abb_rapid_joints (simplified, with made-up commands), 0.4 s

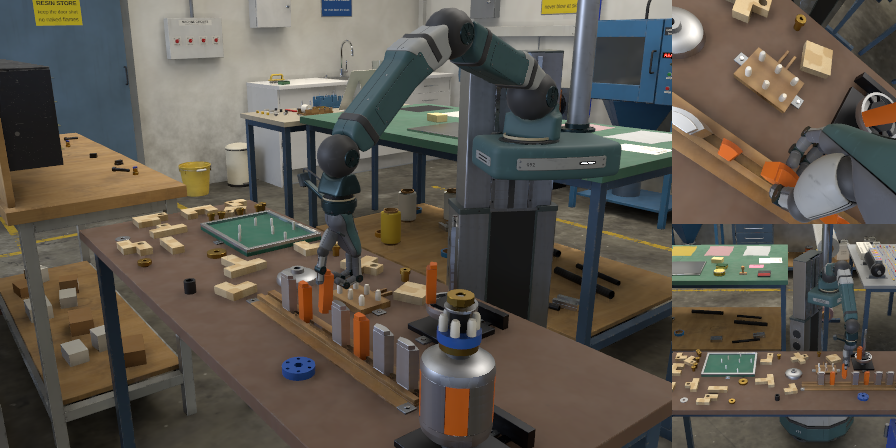R joints 53 59 72 49 -166, 420 -522 121, 24 -56 -80, -31 73 -61, 11, tips 17 50 121, 23 75 99, 5 77 104. Torso joints 732. Base. Camera 1526 -570 569, -95 7 -29, 8 100 -2
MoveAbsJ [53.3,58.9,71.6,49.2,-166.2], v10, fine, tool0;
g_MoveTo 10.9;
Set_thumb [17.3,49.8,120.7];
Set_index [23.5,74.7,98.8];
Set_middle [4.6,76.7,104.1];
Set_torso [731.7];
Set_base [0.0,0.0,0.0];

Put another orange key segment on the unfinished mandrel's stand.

MoveAbsJ [51.2,53.4,76.7,50.0,-136.4], v150, fine, tool0;
g_MoveTo 0.0;
Set_thumb [20.1,65.8,112.5];
Set_index [23.3,70.5,98.5];
Set_middle [4.6,73.2,103.6];
Set_base [-0.1,0.0,0.0];
